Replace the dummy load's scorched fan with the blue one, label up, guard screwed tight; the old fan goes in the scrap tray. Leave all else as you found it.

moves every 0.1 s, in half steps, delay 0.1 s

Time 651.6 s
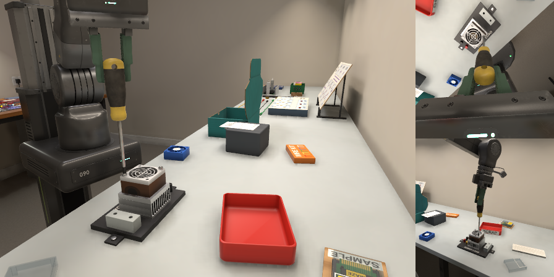C517 R462511367491598516410499456031e424415430

R552456543493552502500
R577466561492566503500
R599482573492576503500
R613494578490582502500
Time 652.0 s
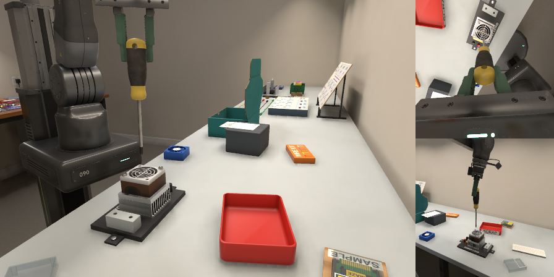C517 R473503375495599514400496492031e422414436

R616500578490586502500
R614502574492586500500
R614500568493586499500
R611500565494586497500
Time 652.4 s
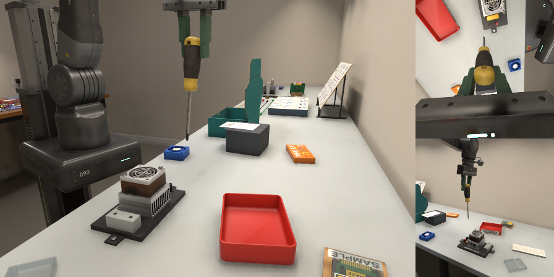C517 R498502392500600507415496553031e427415439

R605502560497586494500
R597508555496584493500
R581524545497582494500
R563546535498582493500
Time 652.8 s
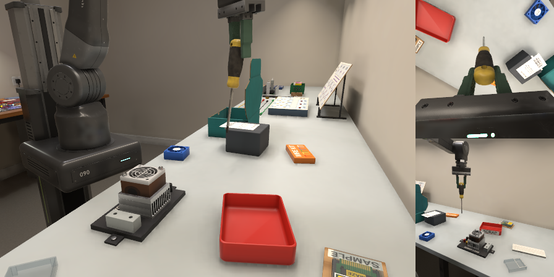C517 R519503404505600503457500590031e438417441

R542570520500580492500
R523586511501574490500
R512584505501562490500
R507574504501548493500
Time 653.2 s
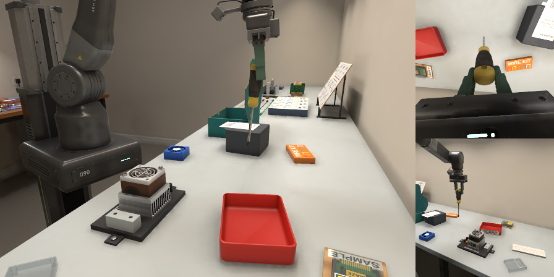C517 R532518411510599496523501597031e447420443

R503556503500530497500
R499536501499512499500
R497520500
R496512499501502499500
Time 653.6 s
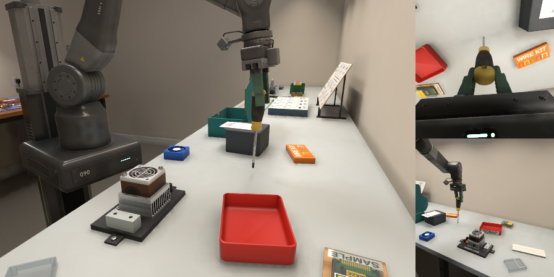C517 R534531412512599493546500589031e453423443

hold
hold
hold
R518502489508498515508
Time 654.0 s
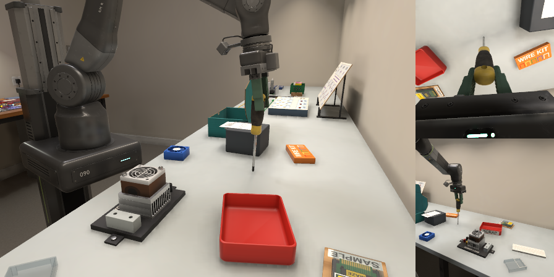C517 R534533411513599494547500588031e454423442

R539508479515498531500
R549516474518500536500
R547516476518500533500
R544518476517500532500
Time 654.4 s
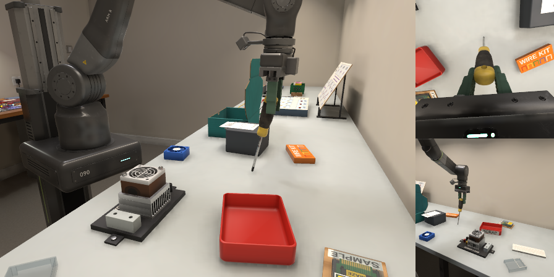C517 R539534408498600501546500589031e468432437

R542522476518500533508
R540528477518500533500
R536530479515500531500
R528524485
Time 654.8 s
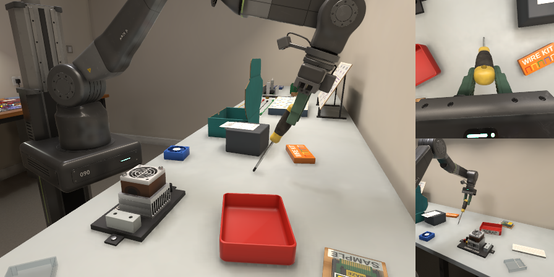C517 R551540403469594516546500589032e489454429

R521518489499500499500
R518514489495500490508
R517516488495500490500
R517520488495500490500
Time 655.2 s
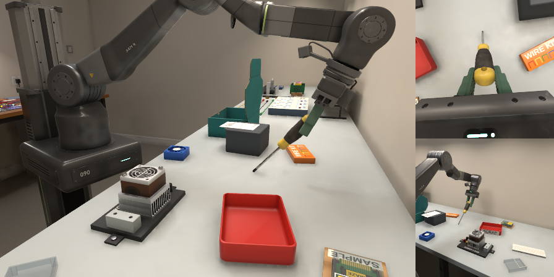C517 R557545400465592518546500589032e496465426

R517520491495500490500
R517520491494500489500
R515520490494500489500
R514520491495500490500
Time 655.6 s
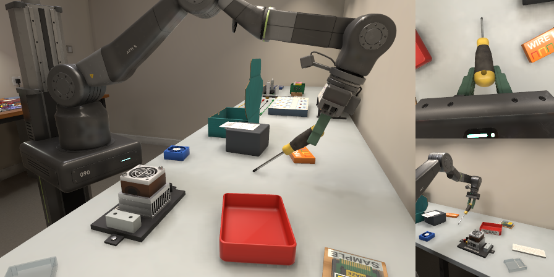C517 R561550397471595515546500589032e497466426

R514520491495500490500
R512522492495500490500
R511522494495500490500
R510522493495500490500
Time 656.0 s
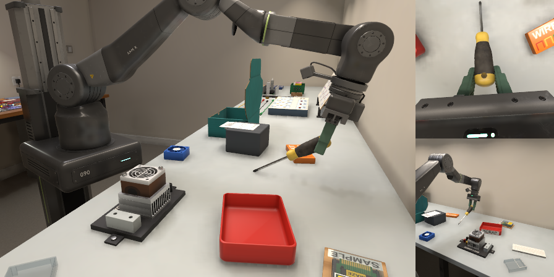C517 R565555396478597511546500589032e498467426

R510522493495500490500
R510524493495500490500
R508524494495500490500
R507524496495500490500
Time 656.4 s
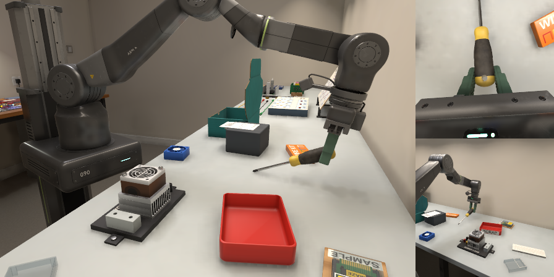C517 R567559394484598509546500589032e498468426

R507524496495500490500
R507524496495500490500
R506524497495500490500
R503524497495500490500
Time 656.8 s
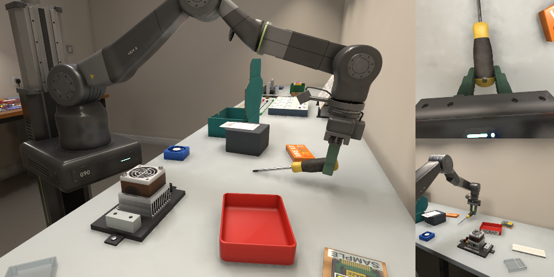C517 R569566393491599505546500589032e498468426

R503524497495500490500
R503522497495500490500
R501520499494500492500
R499512499
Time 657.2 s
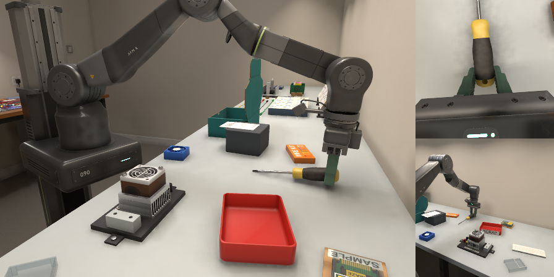C517 R571572392498600501546500589032e498468426

R499506499
hold
hold
R497498500500500497500
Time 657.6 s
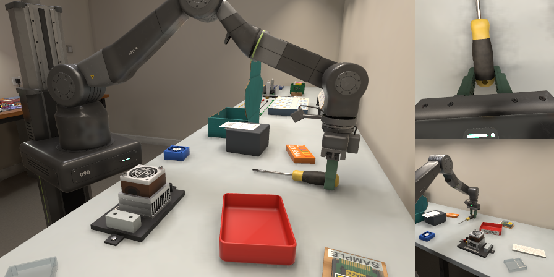C517 R571574392499600500546500589032e499469427

hold
hold
hold
hold
hold
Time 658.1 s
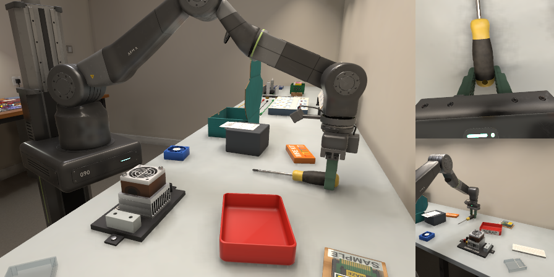C517 R571574392501600500546500589032e498468427

R497500500
hold
hold
R497500500500500500510
R497500500500500500505
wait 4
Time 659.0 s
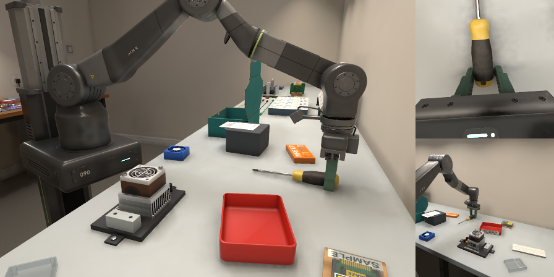C517 R571574392500600500546500589037e498468427

hold
hold
R497490500
R497480500
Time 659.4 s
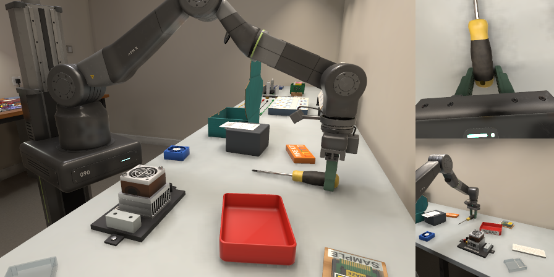C517 R571574392500600500546500589037e498468427

R497466500500502500500
R497452500500506500500
R493434499500520500500
R484422496500538500510
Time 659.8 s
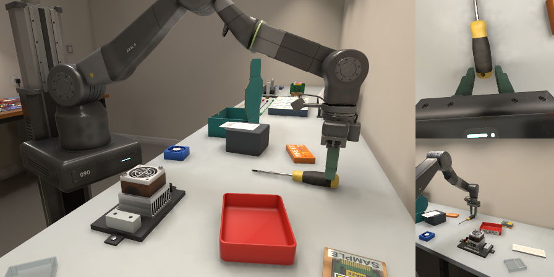C517 R570566392500600500550500587037e496465427

R467420491500562500500
R449428488501584499500
R423448483501596499500
R402468477501600501500
